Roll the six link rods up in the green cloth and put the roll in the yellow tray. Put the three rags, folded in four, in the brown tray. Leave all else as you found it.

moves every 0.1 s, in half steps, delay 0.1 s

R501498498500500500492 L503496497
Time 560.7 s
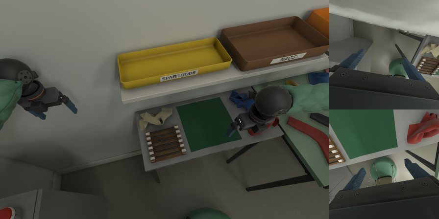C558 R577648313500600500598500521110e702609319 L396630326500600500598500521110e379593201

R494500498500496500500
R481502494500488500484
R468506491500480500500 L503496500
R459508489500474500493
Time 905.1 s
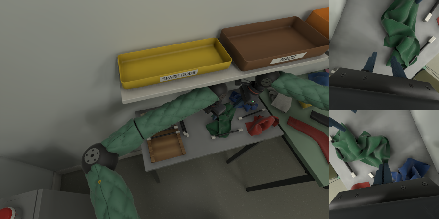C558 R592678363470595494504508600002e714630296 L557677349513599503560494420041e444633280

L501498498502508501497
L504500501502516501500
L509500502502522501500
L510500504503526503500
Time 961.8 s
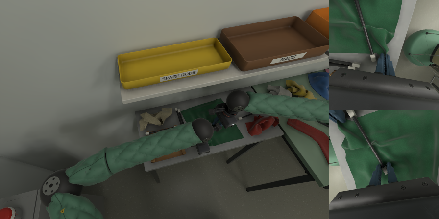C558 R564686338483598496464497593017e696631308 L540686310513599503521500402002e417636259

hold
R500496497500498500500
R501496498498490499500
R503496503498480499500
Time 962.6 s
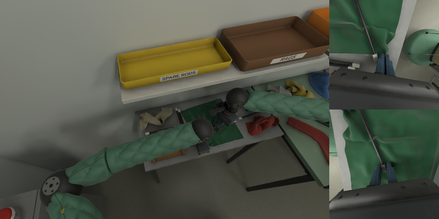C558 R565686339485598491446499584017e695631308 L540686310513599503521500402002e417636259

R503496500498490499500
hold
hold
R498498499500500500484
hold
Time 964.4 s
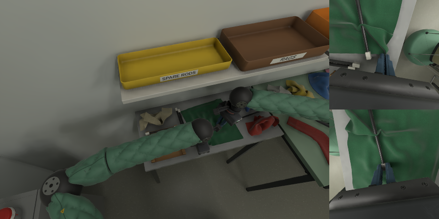C558 R570685339485598491451500587011e699632306 L540686310513599503521500402002e417636259

R518498497501514498500
R520496496500514500500
R520496496500514500500e515496492
R521498497500514500500 Le503500503
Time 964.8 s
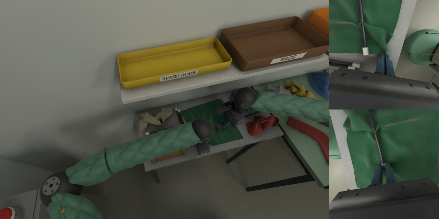C558 R574685338484598492459500591011e703631304 L540686310513599503521500402002e417636259

R520496499502512501500
R518496497500510500500
R518500497500508500500 L500500497
R517498499500508500500
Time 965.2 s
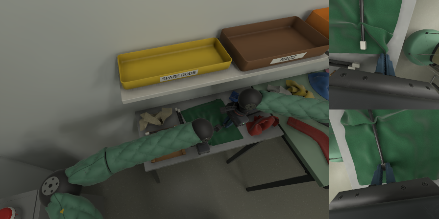C558 R578685338483598494466500594011e707630301 L540686310513599503521500402002e417635259

R517496499500508500500
R515496497501506498500
R513498498501504498500
R510498498500504500500
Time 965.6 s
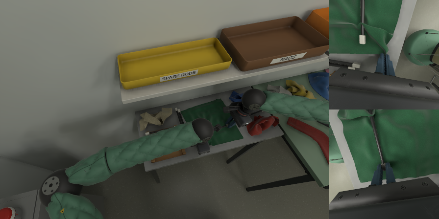C558 R581685338484598495469500595011e709630300 L540686310513599503521500402002e417635259

hold
hold
hold
hold
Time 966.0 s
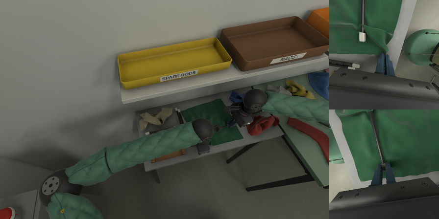C558 R582686338483598495470500596011e710630299 L540686310513599503521500402002e417635259

hold
hold
hold
R498496499500500500508 L500500497
R498496499500500500510 L500504497500500500508
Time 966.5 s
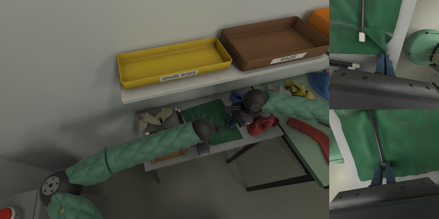C558 R582685338483598494470500595011e710630299 L540686310513599503521500402002e417635259

R500498497501500498507
R500498497
hold
L498500499500500500508
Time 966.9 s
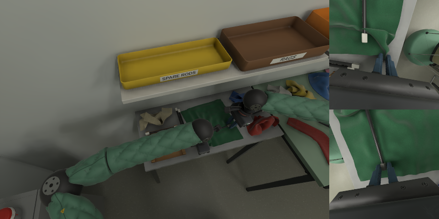C558 R582686338484599495470500595018e710630299 L540687310513599503521500402010e417635259

hold
L500500497500500500506
hold
R498496499 L500498497
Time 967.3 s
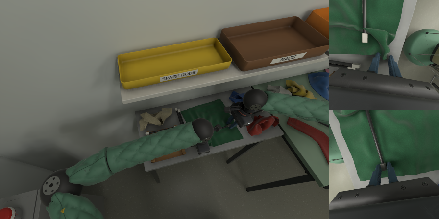C558 R582686338484599495470500595018e710630299 L540687310513599503521500402024e417635259

R498492499 L500494497
R498486499 L500488497
R500478497 L498478499
R498474496 L497472497
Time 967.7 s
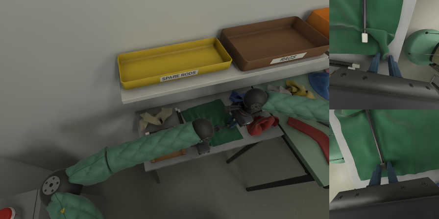C558 R582684338484599495470500595018e710630299 L540685310513599503521500402024e417635259

R498476496 L498472496
R498480499 L500476497
R503484503 L499482502500498500500
R510488506501500498500 L496486505500494500500
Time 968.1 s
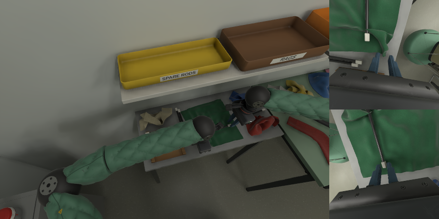C558 R582680338484599495470500595018e710628299 L540680310513599503522500402024e417632259

R521490510501500496500 L492488506499490502500
R528490514502498494500 L489488509499486502500
R535490517504498493500 L488490514499480502500
R538492520504498493500 L486490517496476502503
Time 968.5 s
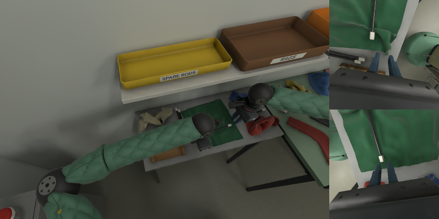C558 R588678341487599496469500595018e712627297 L538678312512599503532499405024e417631259

R540492521502498491500 L483490520496472502500
R540494521504498490500 L482492521497468503500
R534494519504498493500 L480492523497466503500e506490505
R529496515504498493500e501496498 L479492524496466505500
